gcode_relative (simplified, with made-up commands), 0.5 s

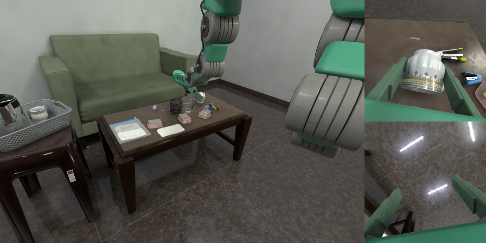R 319 -84 709, 0 0 -100, 0 -100 0, 104. L 239 732 508, 73 -21 -65, -24 -97 4, 69. Base. Camera -453 -445 1041, 36 79 -49, 92 -40 3

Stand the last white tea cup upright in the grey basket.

T2 G91 G1 X-18.2 Y8.7 Z32.3 A15.4 B10.8 C-4.6 S55.7
